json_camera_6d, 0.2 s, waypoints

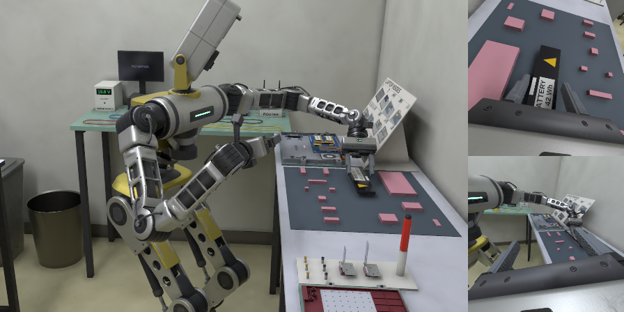R 64 -35 1371, 37 -21 90, 88 -22 -42, 110. L 416 52 1650, -5 86 -51, -100 -4 4, 63. Base. Camera 1415, 2 -95 -32
{"right": {"position": [0.064, -0.035, 1.371], "rotation": [-0.286, -0.953, -0.104, 0.882, -0.219, -0.416], "gripper": 0.110}, "left": {"position": [0.416, 0.052, 1.650], "rotation": [-0.017, -0.509, -0.861, -0.998, -0.038, 0.042], "gripper": 0.063}, "base": [0.000, 0.000, 0.000]}

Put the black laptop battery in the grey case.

{"right": {"position": [0.065, -0.034, 1.371], "rotation": [-0.286, -0.953, -0.104, 0.882, -0.219, -0.416], "gripper": 0.110}, "left": {"position": [0.416, 0.059, 1.653], "rotation": [-0.005, -0.508, -0.861, -0.999, -0.035, 0.026], "gripper": 0.063}, "base": [0.000, 0.000, 0.000]}
